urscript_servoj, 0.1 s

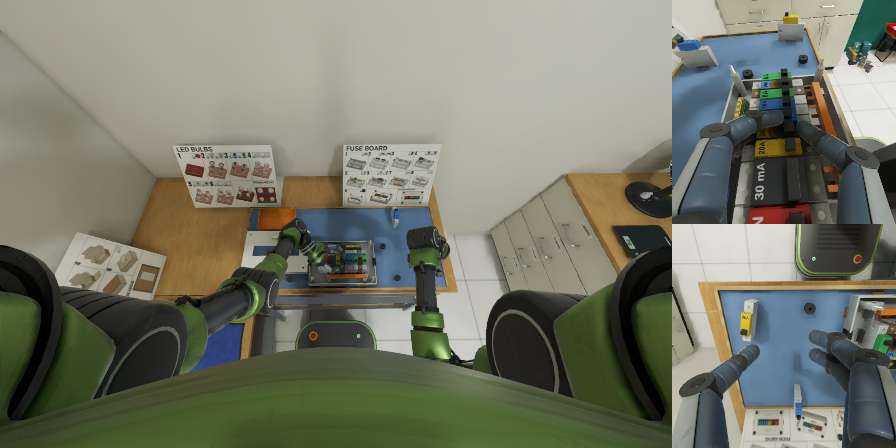R joints 5 -15 110 -39 -87 -101, 372 -317 179, 0 0 -100, -10 100 0, 54, tips 0 -36 145, 12 35 146, -12 35 147. L joints -9 16 42 44 -101 -31, 411 -26 87, -1 -85 -53, -99 9 -13, 26, tips 0 22 142, 12 -9 140, -12 -33 146. Torso joints 841. Base. Head 0 63. Camera 97 -1 1027, 45 0 -89, 0 -100 0
servoj([0.0907, -0.2621, 1.9186, -0.6842, -1.5138, -1.7692]) # right
rq_move(146) # right
set_thumb([0.000, -0.036, 0.145]) # right
set_index([0.012, 0.035, 0.146]) # right
set_middle([-0.012, 0.035, 0.147]) # right
servoj([-0.1586, 0.2742, 0.7262, 0.7713, -1.7585, -0.5490]) # left
rq_move(203) # left
set_thumb([0.000, 0.022, 0.142]) # left
set_index([0.012, -0.009, 0.140]) # left
set_middle([-0.012, -0.033, 0.146]) # left
set_torso([0.841])
set_base([0.000, 0.000, 0.0000])
set_head([0.0006, 1.0984])

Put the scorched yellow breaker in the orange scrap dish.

servoj([0.0899, -0.2606, 1.9169, -0.6844, -1.5144, -1.7687]) # right
servoj([-0.1565, 0.2779, 0.7248, 0.7706, -1.7621, -0.5480]) # left
rq_move(239) # left
set_thumb([0.000, -0.007, 0.129]) # left
set_index([0.012, 0.000, 0.138]) # left
set_middle([-0.012, 0.004, 0.134]) # left
set_head([0.0017, 1.0975])
